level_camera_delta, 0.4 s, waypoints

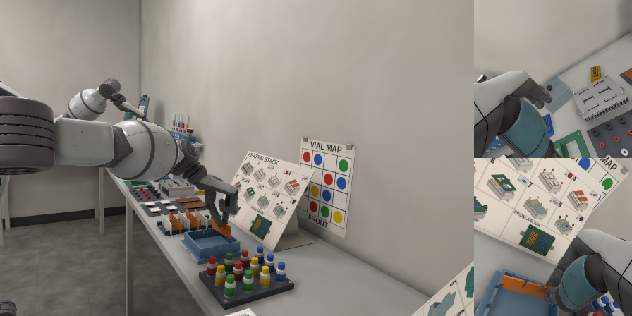R -23 360 950, 13 99 0, 95 -13 29, 0, tips 21 46 153, 25 63 154, 9 56 79. L -505 170 1590, 0 100 0, -84 0 -55, 119, tips 22 14 152, 30 -130 154, 6 -130 154. Base. Camera 458, 1 16 99, 100 -5 0

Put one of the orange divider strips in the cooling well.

R501525503498503508500t501513496i501494498m500499500 L500501501500500500500 B500500500
